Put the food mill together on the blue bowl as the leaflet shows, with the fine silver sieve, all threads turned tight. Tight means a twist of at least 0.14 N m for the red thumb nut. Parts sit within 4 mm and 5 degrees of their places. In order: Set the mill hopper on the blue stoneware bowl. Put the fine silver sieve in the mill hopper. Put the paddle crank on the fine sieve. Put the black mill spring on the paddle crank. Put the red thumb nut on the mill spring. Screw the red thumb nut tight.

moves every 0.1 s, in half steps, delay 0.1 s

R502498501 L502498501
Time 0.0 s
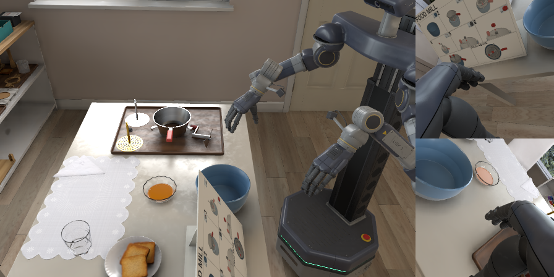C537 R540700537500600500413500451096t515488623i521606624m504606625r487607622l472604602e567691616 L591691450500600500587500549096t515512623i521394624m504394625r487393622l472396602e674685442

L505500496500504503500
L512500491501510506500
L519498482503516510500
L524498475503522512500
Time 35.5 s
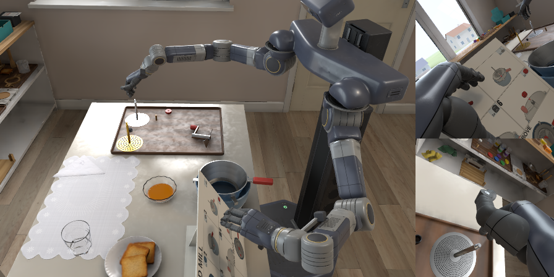C537 R422708608499600500405500532000t555591568i521574626m504574625r488574621l467575609e522663630 L529691403472587541570548447096t515512623i521394624m504394625r487393622l472396602e607691416

R492498514
hold
hold
R502500501
hold
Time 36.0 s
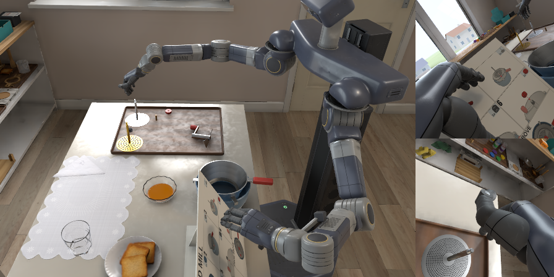C537 R420708611500600500406500535000t554591568i521574626m504574625r488574621l467575609e520662628 L529691403472587541570548447096t515512623i521394624m504394625r487393622l472396602e607691416

Rt507497503i500503500m500501500
Rt521480519i501512502m500508501r500490496l501496500
Rt518453539i502520501m501519501r501476483l505479493
Rt490427550i502526498m502527500r502466458l510465475
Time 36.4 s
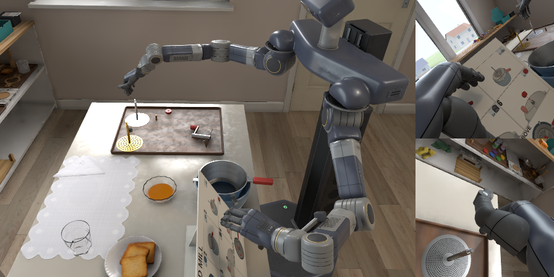C537 R420708611500600500406500535000t562587573i521578626m504576626r488572621l467574609e520662628 L529691403472586541570548447096t515512623i521394624m504394625r487393622l472396602e607691416

Rt447421540i502517498m502524499r502477453l510470459
Rt447445520i501511498r501491465l510486461
Rt460466502i501504499l504499475
Rt486484496i500502499l500501490
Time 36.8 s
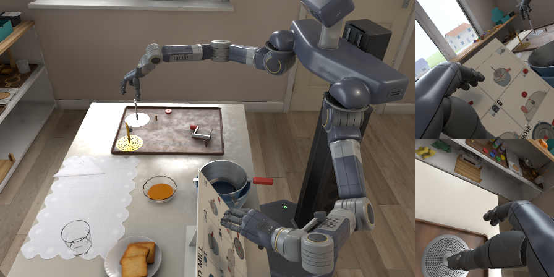C537 R420708611500600500406500535086t532503627i524604625m506604626r490540572l478538570e520662628 L529691403472586541570548447096t515512623i521394624m504394625r487393622l472396602e607691416

Rt492498499i500497501m500498500r500500498l500501496
R501506498t496512501i500489501m500489500
R501518498501500498500t497514501i500490500m500488500
R503530500i500491499m500489500
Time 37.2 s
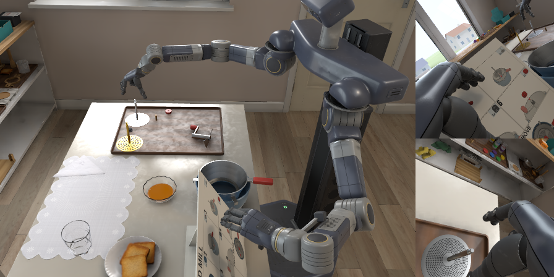C537 R420709611500600500406500535093t516493624i524600626m506603626r490540567l478539560e520662628 L529691403472586541570548447096t515512623i521394624m504394625r487393622l472396602e607691416

R503536500i500492499m500488500
R503534500i500489500m500488500
R503530500t500502498i500488500m500488500e498506496
R503522502t500508500i500488500m500488500e500504497
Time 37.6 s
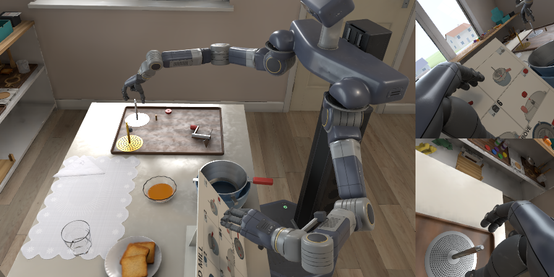C537 R420716610501600501406500535067t515504625i523586625m506586626r490540567l478539560e520666627 L529691403472587541570548447096t515512623i521394624m504394625r487393622l472396602e607691416

R503514502t500511500i500488500m500488500
R503508500t500511500i500489500m500488500
Rt500510500i500495500m500494500
Rt500510500i500496500m500496500
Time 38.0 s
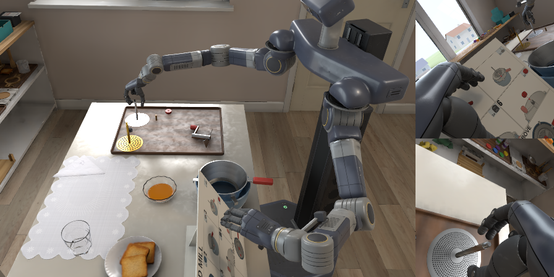C537 R421720610500600501406500535043t515514625i523571626m506572626r490540567l478539560e520667627 L529691403472587541570548447096t515512623i521394624m504394625r487393622l472396602e607690416

R502498501t500501500
Rt501510498i500493499m500493498r500501498l501500499
Rt500502500i500498500m500498500r500500499l501500500
Rt500505500i500495500m500495500
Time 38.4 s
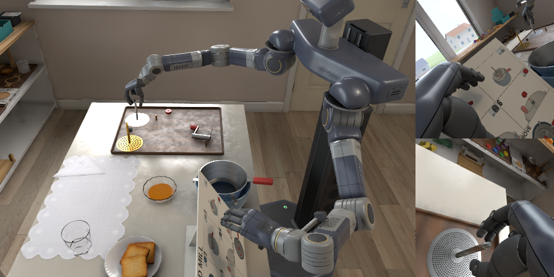C537 R421720610500600501406500535030t515521624i524567625m506567625r490540566l479539560e520667627 L529691403472586541570548447096t515512623i521394624m504394625r487393622l472396602e607690416

Rt500503501i500496501m500496501
Rt500505500i500495500m500495500
Rt500505500i500494500m500495500
Rt500506500i500493500m500495500
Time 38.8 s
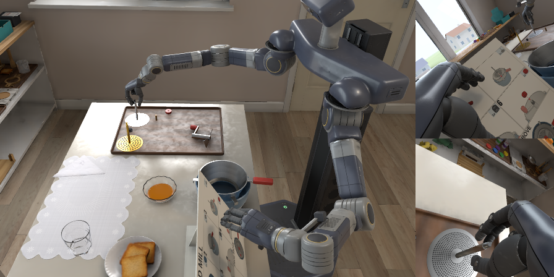C537 R420720610500600501406500535019t515527625i524561626m506561626r490540566l479539560e520667627 L529691403472586541570548447096t515512623i521394624m504394625r487393622l472396602e607690416

Rt500505500i500494500m500495500
Rt500505500i500493500m500495500
Rt500505500m500494500
Rt500505500i500496499
